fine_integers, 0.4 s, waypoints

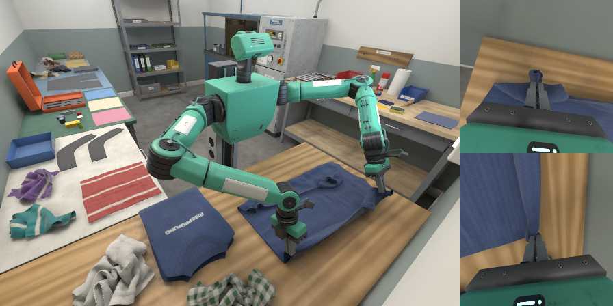R 674 -248 893, 35 -1 -94, 94 0 35, 3. L 720 246 947, 54 0 -84, 1 -100 0, 3. Base. Camera 863 -646 1555, -66 48 -58, 57 82 3
67432,-24760,89271,20253,20252,3582,295,71989,24575,94731,-30139,-82,-8741,325,0,0,0

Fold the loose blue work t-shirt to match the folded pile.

64568,-24759,88559,19356,19338,4955,99,66778,24563,92326,-29568,-62,-10440,318,1,-3,-1
